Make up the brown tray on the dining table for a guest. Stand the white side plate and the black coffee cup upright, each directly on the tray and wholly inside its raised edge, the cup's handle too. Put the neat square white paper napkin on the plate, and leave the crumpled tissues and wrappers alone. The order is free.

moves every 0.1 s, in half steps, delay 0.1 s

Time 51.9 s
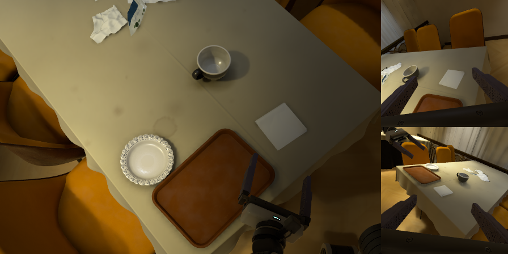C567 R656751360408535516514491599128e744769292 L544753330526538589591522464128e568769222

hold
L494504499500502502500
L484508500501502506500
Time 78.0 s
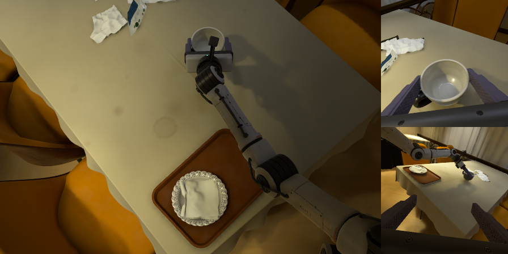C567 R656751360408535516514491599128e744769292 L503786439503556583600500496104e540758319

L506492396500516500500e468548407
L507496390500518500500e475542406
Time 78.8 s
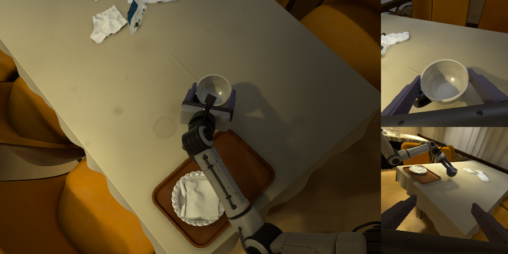C567 R656751360408535516514491599128e744769292 L508785395521556580597500475104e534773280

L521498390500514500500
L525498390502514500500
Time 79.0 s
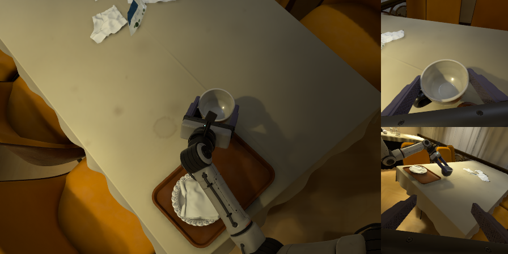C567 R656751360408535516514491599128e744769292 L510785383525556579595500470104e536775271

L526498395502514498500
L525498405500512498500
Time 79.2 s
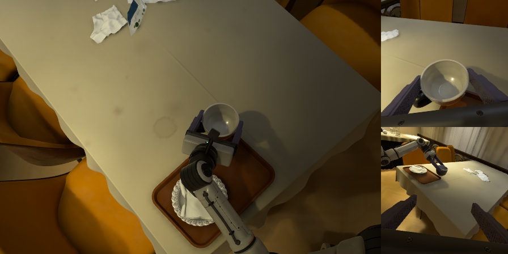C567 R656751360408535516514491599128e744769292 L512785371528556578594501466104e539776263

L523498418500510500500
L518500442500508500500
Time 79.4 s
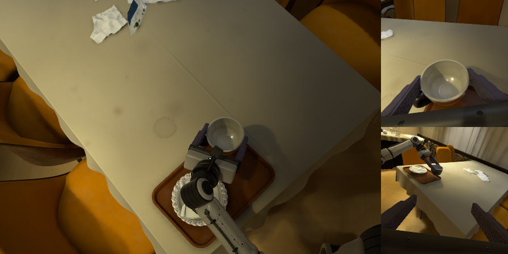C567 R656751360408535516514491599128e744769292 L515785361532556577592500462104e542777257

L511500463
L504500484
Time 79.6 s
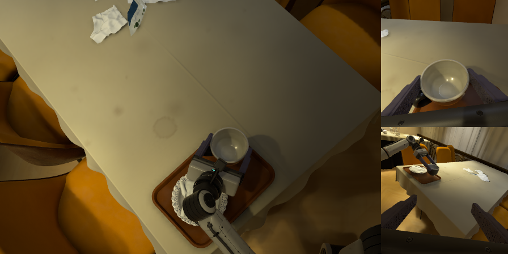C567 R656751360408535516514491599128e744769292 L517785356533556576591500460104e543777255

L501498494
L500498500500502500500
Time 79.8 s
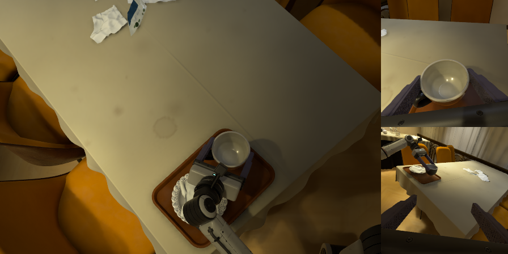C567 R656751360408535516514491599128e744769292 L517785354534556576591500459104e544777254

hold
hold
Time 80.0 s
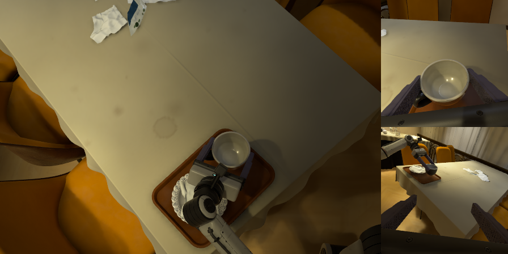C567 R656751360408535516514491599128e744769292 L517785354534556575591500459104e543777254

L500504500
L500512500
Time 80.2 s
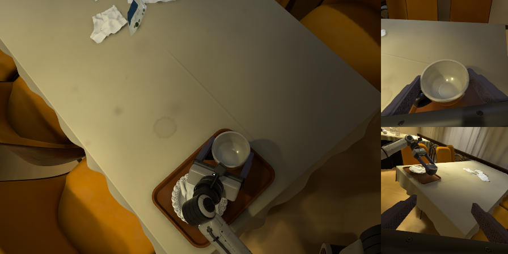C567 R656751360408535516514491599128e744769292 L517785354534556575591500459104e543777254

L500522500
L500530500
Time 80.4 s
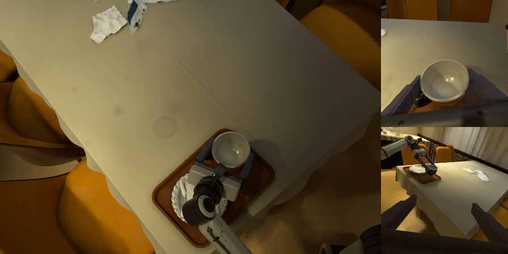C567 R656751360408535516514491599128e744769292 L517787354534556575591500459104e544777254

L500532498
L500528498
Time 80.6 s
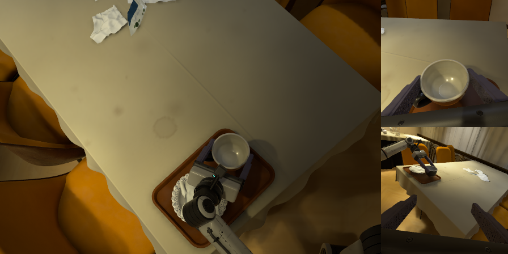C567 R656751360408535516514491599128e744769292 L517791354534556576591500459104e546778254

L500518500
L500508500500500500520
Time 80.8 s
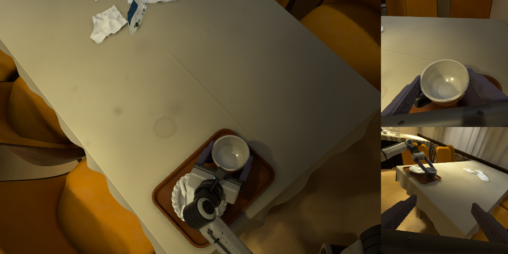C567 R656751360408535516514491599128e744769292 L517793354534556576591500459104e546778254

L500502500
hold
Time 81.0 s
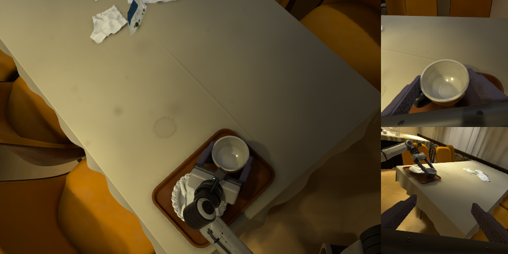C567 R656751360408535516514491599128e744769292 L517794354534556576591500459104e547778254

hold
hold
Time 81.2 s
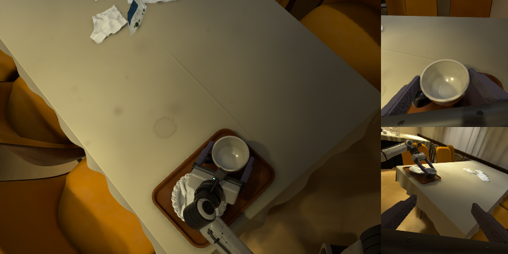C567 R656751360408535516514491599128e744769292 L517794354534556576591500459124e547778254

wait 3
L500496500
L500488498
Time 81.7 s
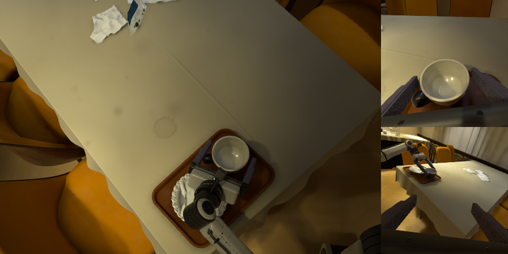C567 R656751360408535516514491599128e744769292 L517794354534556576591500459124e547778254

L499478496
L497468495
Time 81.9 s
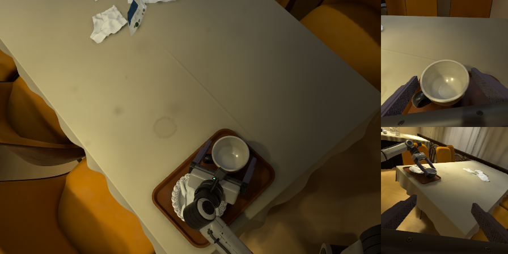C567 R656751360408535516514491599128e744769292 L517792354534556576591500459124e546778254

L499456492
L502446488
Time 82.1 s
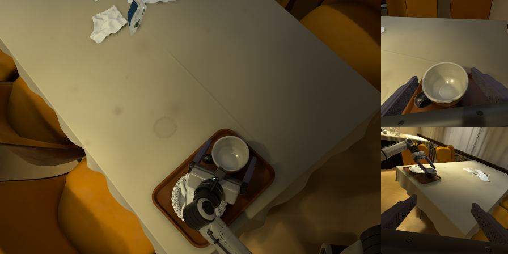C567 R656751360408535516514491599128e744769292 L517788353534556576591500459124e544777253

L511440479
L520436470
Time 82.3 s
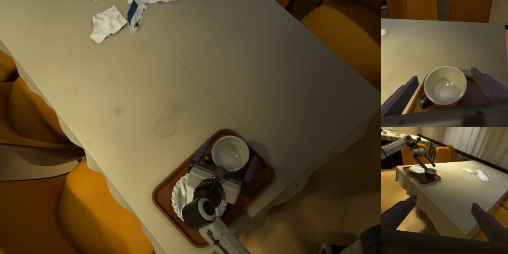C567 R656751360408535516514491599128e744769292 L518782352534556576591500459124e543776252

L534436460
L542438455500500500504
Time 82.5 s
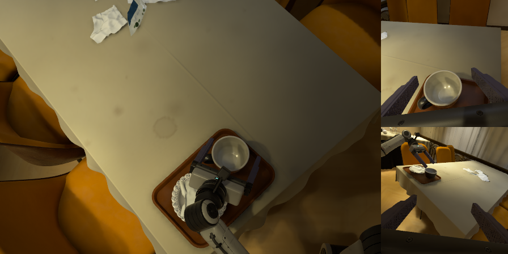C567 R656751360408535516514491599128e744769292 L520775348534556576591500459124e543775250

L542444455
L538452461
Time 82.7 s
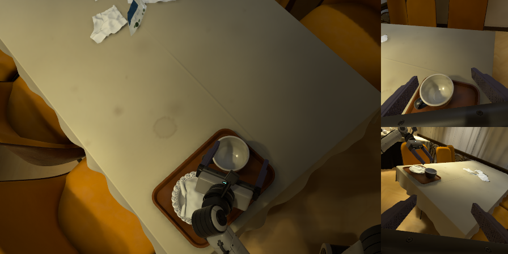C567 R656751360408535516514491599128e744769292 L525768343533556576591501459124e544775247

L526468471
L516480484
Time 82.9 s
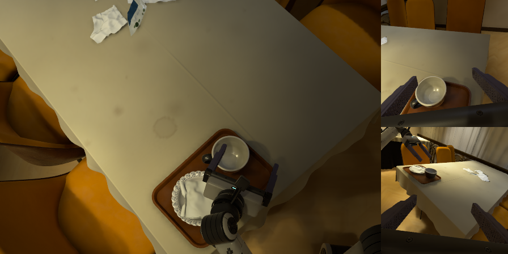C567 R656751360408535516514491599128e744769292 L529764339533556576591501459128e545774245

L507492493
L502498498
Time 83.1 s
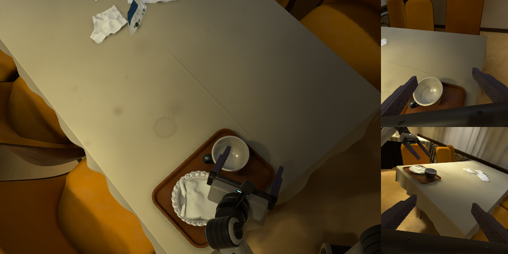C567 R656751360408535516514491599128e744769292 L530762338534556576591500459128e545774245

hold
hold
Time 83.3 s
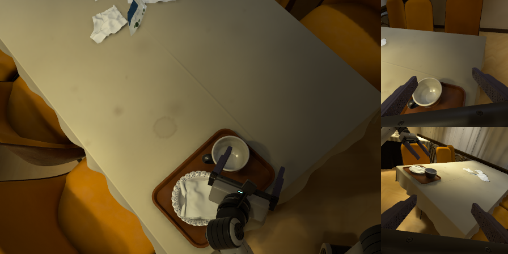C567 R656751360408535516514491599128e744769292 L530762337534556576591500459128e545774245

hold
hold
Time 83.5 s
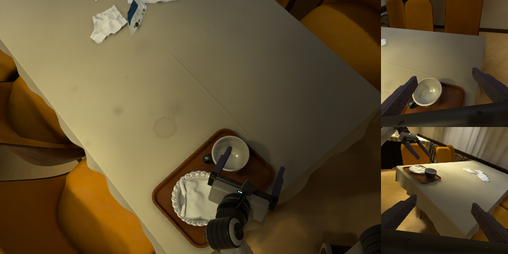C567 R656751360408535516514491599128e744769292 L530762337534556576591500459128e545774245

hold
hold
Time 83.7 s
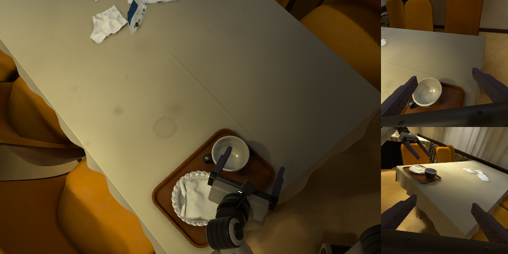C567 R656751360408535516514491599128e744769292 L530762337534556576591500459128e545774245

hold
hold
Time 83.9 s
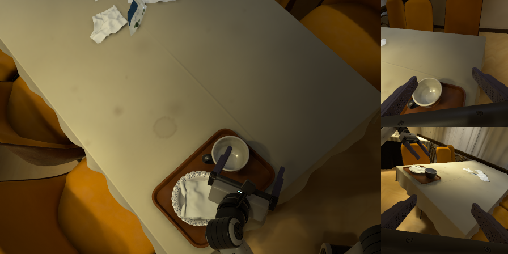C567 R656751360408535516514491599128e744769292 L530762338534556576591500459128e545774245

done
